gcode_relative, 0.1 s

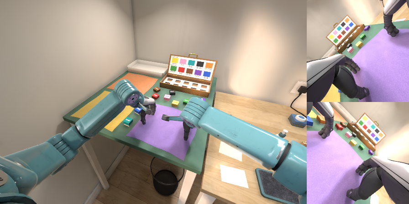R 569 126 15, 0 0 -100, 99 14 0, 57, tips 15 11 125, 21 83 126, 4 84 125. L 554 315 15, 1 0 -100, -100 -5 -1, 57, tips 15 -11 124, 21 -83 125, 4 -83 125. Base. Head 32 37. Camera 162 45 465, 68 42 -61, 52 -85 0

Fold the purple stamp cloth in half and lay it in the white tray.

T1 G91 G1 X0.5 Y0.3 Z-1.1 A-0.1 B-0.8 C0.0 S49.4
T1 M100 (thumb) 0.0 4.0 0.0
T1 M100 (index) 0.0 -2.0 0.0
T1 M100 (middle) 0.0 1.0 0.0
T2 G91 G1 X0.0 Y0.0 Z0.0 A0.0 B0.0 C0.0 S46.1
T2 M100 (thumb) 0.0 -7.0 0.0
T2 M100 (index) 0.0 3.0 0.8
